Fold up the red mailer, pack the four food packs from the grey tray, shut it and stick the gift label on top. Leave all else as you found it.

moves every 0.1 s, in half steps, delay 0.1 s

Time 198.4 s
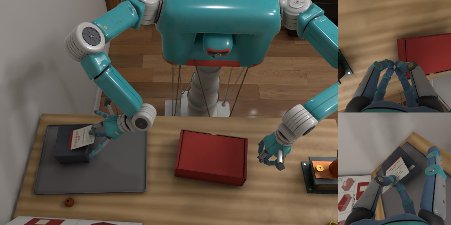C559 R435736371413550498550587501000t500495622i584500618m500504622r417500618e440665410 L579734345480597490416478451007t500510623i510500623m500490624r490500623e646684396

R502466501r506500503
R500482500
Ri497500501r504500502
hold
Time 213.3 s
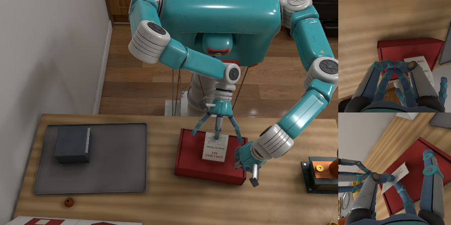C559 R541733364487562422511579561000t500491619i577500621m500503617r424500621e489660401 L556734341478597511419488443007t500510623i510500623m500490623r490500623e614684390

R502522513t500498502i503500498m500503503r496500498 L443514516497500501500
R501518510t500497502i506500497m500506503r493500496 L442518522496498500500
R500518509t500495502i518500489m500510503r482500488 L442524525496498500500
R501514507i515500491 L455528519
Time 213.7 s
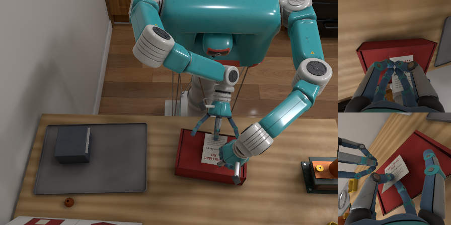C559 R542739366487562422511579561008t500488622i584500618m500509621r416500618e491663400 L542739345478597509419487443007t500510623i510500623m500490623r490500623e607687390

R502508505i511500492r487500491 L473522512497500501500
R501502503i505500495
L501500503
Ri502500498
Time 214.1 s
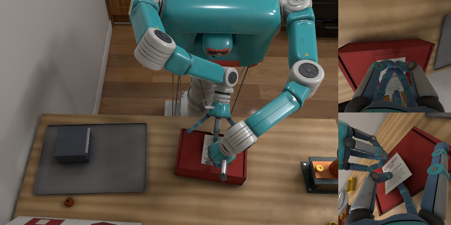C559 R542741367487562422511579561016t500485623i594500610m500515623r404500609e492664400 L539742347478597508419486443007t500510623i510500623m500490623r490500623e605688391

L499498502
R501498503 L496512503
L494532506498498499500
R501498503499500502500 L494536506
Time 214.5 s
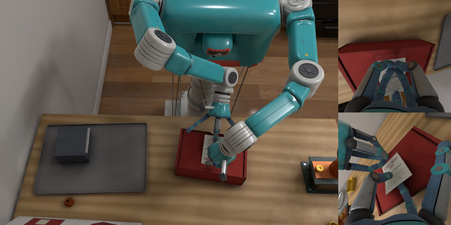C559 R542741367487562422511579561016t500485623i596500608m500515623r404500608e492664400 L538746347478597507420486442007t500510623i510500623m500490623r490500623e605690391

L495528504
L498518503
Li503500501
R498500499 L499510502i504500502m500498502
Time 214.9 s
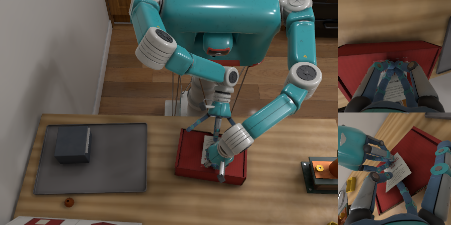C559 R542741367486561422510579560016t500485623i596500608m500515623r404500608e492664400 L538748347478597507420486442005t500510623i507500621m500492621r490500623e604691391

L499504502
L500490504i505500503m500497503
L500474509i505500503
L502472517i503500502
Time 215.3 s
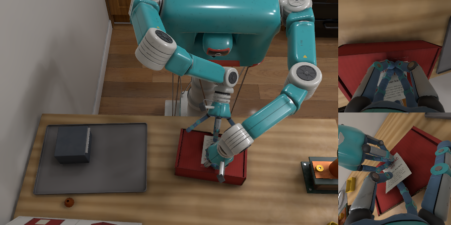C559 R542741367486561422511579560016t500485623i596500608m500515623r404500608e492664400 L538746348478597507420486442007t500510623i511500624m500489624r490500623e605690391

L506480531i499500500m500500499
L505494528i498500499m500501499
L502508513
L500522504
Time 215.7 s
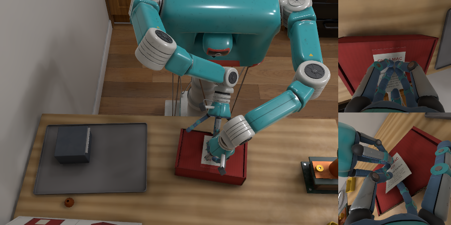C559 R542741367486561422510579560016t500485623i596500608m500515623r404500608e492664400 L538745353478597507420486442007t500510623i511500624m500490623r490500623e610689390

L499534502
L501526503
L501518503
Li503500502m500497502
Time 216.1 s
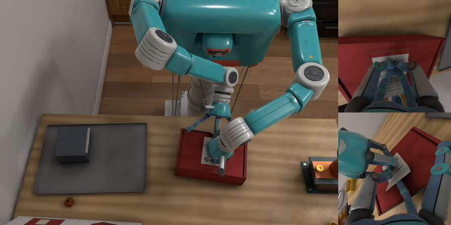C559 R542741367486561422511579560016t500485623i596500608m500515623r404500608e492664400 L538748352478597506420485442004t500510623i507500621m500492621r490500623e610691390

Li504500503
Lm500496503
R501498507 Li505500503m500495503
R502496517
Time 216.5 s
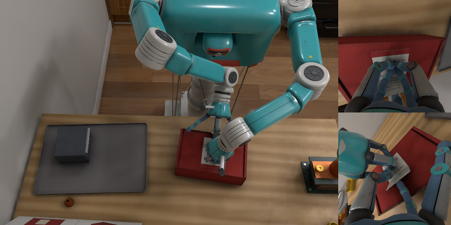C559 R542741367486561422511579560016t500485623i596500608m500515623r404500608e492664400 L538748352478597507420486442004t500510623i507500621m500492621r490500623e610691390

R503494523 Li506500504m500494504
R504494521 Li507500504
R501494519 Lm500493504
R495492518 Li508500504m500493504
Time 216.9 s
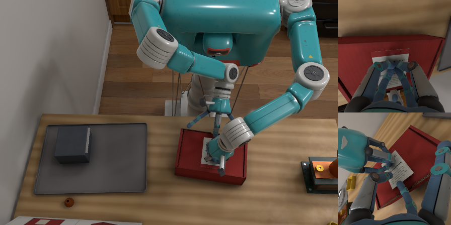C559 R543740372487561422511579560016t500485623i596500608m500515623r404500608e494664401 L538748352478597507420486442004t500510623i507500622m500492622r490500623e610691390

R478486520 Li508500505m500492505
R457480520 Li509500505
R444478519e454470504 Lm500491505
R439478514t500498500m500502500e450470507 Li510500505m500490505
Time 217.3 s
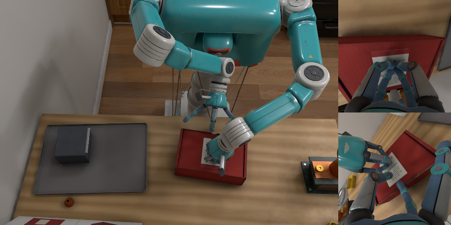C559 R536737376487561422510579560016t500485623i596500608m500515623r404500608e487659401 L538748352478597507420486442004t500510623i507500622m500493622r490500623e610691390

R437478511e445474508 Li511500505
R433478509t500498500e440476510 Lm500489505
R431478509t500496500m500504500e433476513 Li512500505
R427480507t500498500m500502500e428478517 Lm500488505
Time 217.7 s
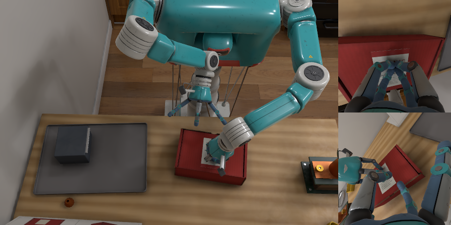C559 R522732379487561422511579560020t500483623i596500608m500517623r404500608e474654404 L538748352478597507420486442004t500510623i507500622m500493622r490500623e610691390

R423480507t500493500m500507500e421478522 Li513500506
R419478505t500498500m500502500e416478531 Li514500506m500487506
R452490508503496499500t500493500m500507500e485440540
R481500505e588388560 Li515500506m500486506
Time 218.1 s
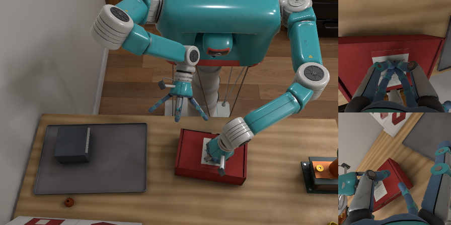C559 R505729381487562422511579561030t500478623i596500608m500521623r404500608e461645411 L538748352478597507420486442004t500510623i507500622m500492622r490500623e610691390

R479492497499502502500e644372587 Li515500506
R472488493e642404591 Lm500485506
R473490494500504500500e628442578 Li516500506
R481492494502504501500e599470560 L501518503
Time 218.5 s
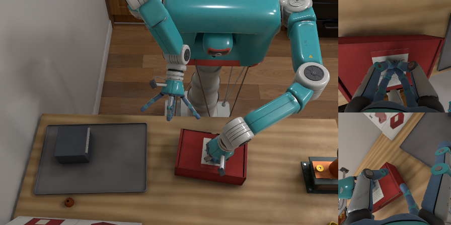C559 R501728381487561422510579561039t500473623i596500608m500526623r404500608e491625428 L538748352478597506420485442005t500510623i508500622m500492623r490500623e610691390

R490492497e549488532 Li517500506m500484506
R497496498e514498508
Re503502499 Li517500506
Li518500506m500483506
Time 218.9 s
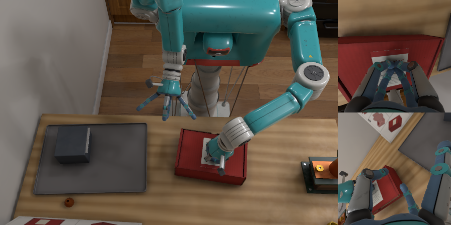C559 R499727380486562423511579561039t500473623i596500608m500526623r404500608e497623432 L538748352478597506420485442005t500510623i508500622m500492623r490500623e610691390

hold
L501516503
L501502503i519500507m500482506
L503486504
R500498500 L508484518
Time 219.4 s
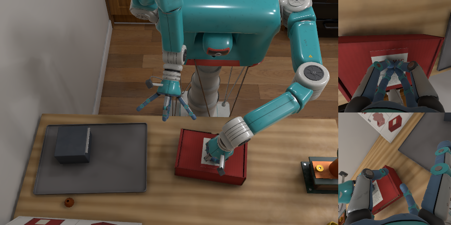C559 R499727380486562423511579561039t500473623i596500608m500526623r404500608e497623432 L538747353478597507420486442012t500510623i514500625m500485625r490500623e610690390

L511490534i510500503m500497501
L508512527i503500500m500510496
L503532511i497500499m500514495
L501534507i495500498
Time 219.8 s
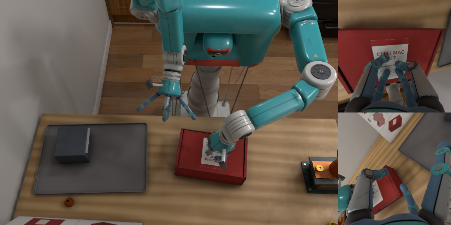C559 R499727380486562423511579561039t500473623i596500608m500526623r404500608e497623432 L540746357478597506420485442016t500510623i523500627m500481626r490500623e615689390

Li494500499
L498510508i497500500m500503499
L497488510i500500502
L499482522i501500502
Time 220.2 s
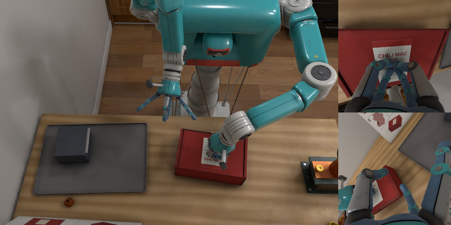C559 R499727380486562423511578561039t500473623i596500608m500526623r404500608e497623432 L540747358479597507420486442007t500510623i513500624m500490623r490500623e615690390

L504484534i498500500
L506508526i497500499
L503530511i497500498
L501528503
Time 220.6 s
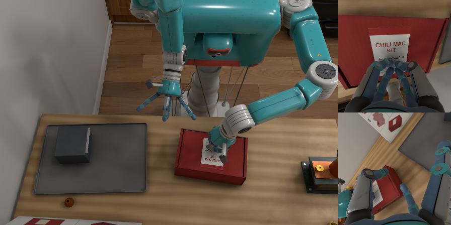C559 R499727380486562423511579561039t500473623i596500608m500526623r404500608e497623432 L541748362478597507420486442006t500510623i509500622m500490623r490500623e618690390

L498514503
L499498502
L498482503i503500502m500497502
L502476517i503500502m500497502
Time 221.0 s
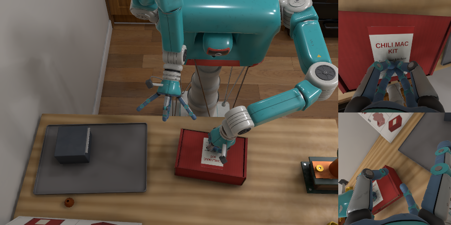C559 R499727380486562423511578561039t500473623i596500608m500526623r404500608e497623432 L541748363478597507420486442006t500510623i509500622m500491622r490500623e618689390

L507482533i501500501m500499501
L505508528
L501532510i499500500m500501500
L500528500
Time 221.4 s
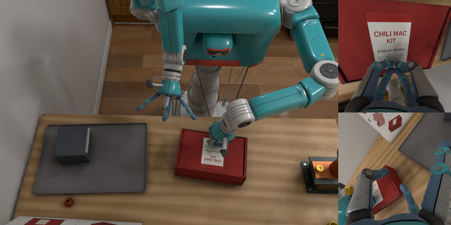C559 R499727380486562423511579561039t500473623i596500608m500526623r404500608e497623432 L542748367478597507420486442007t500510623i510500623m500489624r490500623e621689390

L500514500
L500496500i502500501m500498501
L500474500i503500501
L510448499m500498501
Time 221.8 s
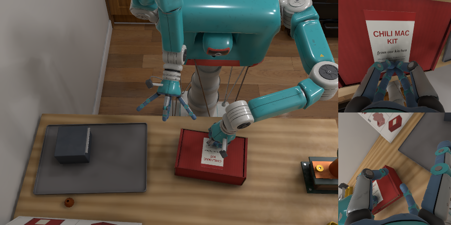C559 R499727380486562423511578561039t500473623i596500608m500526623r404500608e497623432 L542747367478597507420486442006t500510623i509500623m500490623r490500623e621688390

L523434499t500501500i502500500m500498500r499500500
L536440497
L545452493497500501500t500503500i503500500m500497500r497500500
L558456487493500505500t500504500i504500500m500496500r496500500
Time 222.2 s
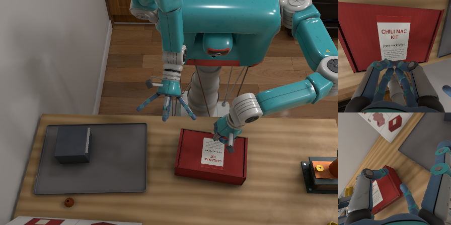C559 R499727380486562423511579561039t500473623i596500608m500526623r404500608e497623432 L548736366478597507420486442008t500511623i511500623m500489623r489500623e628682391

L571458484489500508500m500497500
L583466482486498508500t500507500i507500500m500493500r492500500
L595470477482498511500t500503500i503500500m500497500r496500500
L609478474482498513500t500510500i510500500m500489500r489500500
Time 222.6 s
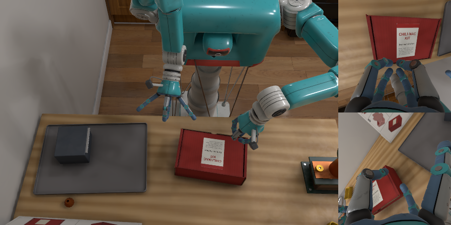C559 R499727380486562423511578561039t500473623i596500608m500526623r404500608e497623432 L564728362472596497421476443019t500517623i516500623m500484623r484500623e647679396

L613484474479496513500t500509500i510500500m500490500r490500500
L575492485485498510500r492500500
L525496496
hold
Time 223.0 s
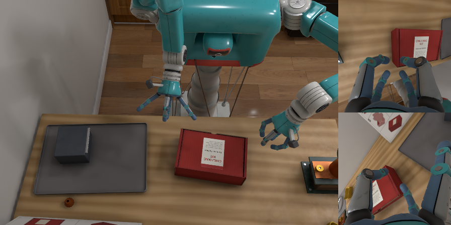C559 R499727380486562423510579561039t500473623i596500608m500526623r404500608e497623432 L583725357464592485425462446038t500526623i525500623m500475623r475500623e662681405

hold
hold
hold
hold
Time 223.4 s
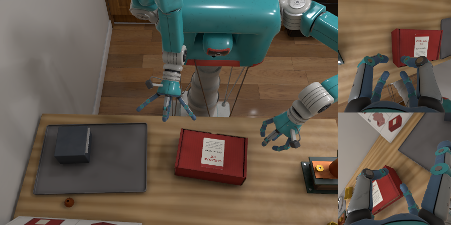C559 R499727380486562423511579561039t500473623i596500608m500526623r404500608e497623432 L583725357464592485425462446039t500526623i527500623m500473623r474500623e662680405

hold
hold
hold
hold
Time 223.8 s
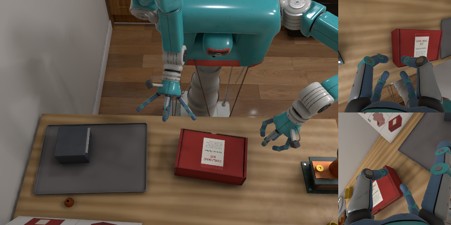C559 R499727380486562423511578561039t500473623i596500608m500526623r404500608e497623432 L583725357464592486425463446039t500526623i527500623m500473623r474500623e662680405

hold
hold
hold
hold
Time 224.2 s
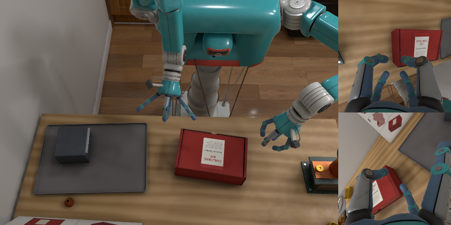C559 R499727380486562423511578561039t500473623i596500608m500526623r404500608e497623432 L582725357464592486425463446039t500526623i527500623m500473623r474500623e662680405

done
